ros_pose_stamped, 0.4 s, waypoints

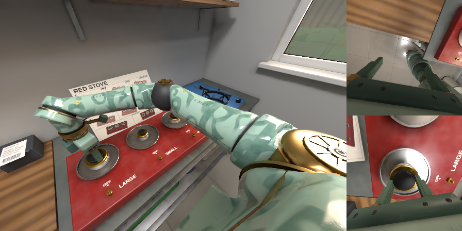R 516 17 119, 0 0 -100, -95 -31 0, 56. L 357 354 283, 0 0 -100, 0 -100 0, 110. Base. Head -41 40. Camera 133 -55 519, 58 -50 -64, -65 -76 0
right_pose: {position: {x: 0.5159, y: 0.0168, z: 0.1188}, orientation: {x: -0.809, y: 0.588, z: 0.000, w: 0.001}}
right_gripper: {position: 0.0563}
left_pose: {position: {x: 0.3572, y: 0.3542, z: 0.2833}, orientation: {x: 1.000, y: 0.000, z: 0.000, w: 0.000}}
left_gripper: {position: 0.1100}
base: {forward: 0.0000, left: 0.0000, turn_left: 0.000}
head: {pan: -0.709, tilt: 0.697}

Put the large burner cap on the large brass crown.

right_pose: {position: {x: 0.5163, y: 0.0169, z: 0.1172}, orientation: {x: -0.809, y: 0.588, z: 0.001, w: 0.001}}
right_gripper: {position: 0.0713}
left_pose: {position: {x: 0.3573, y: 0.3543, z: 0.2832}, orientation: {x: 1.000, y: 0.000, z: 0.000, w: 0.000}}
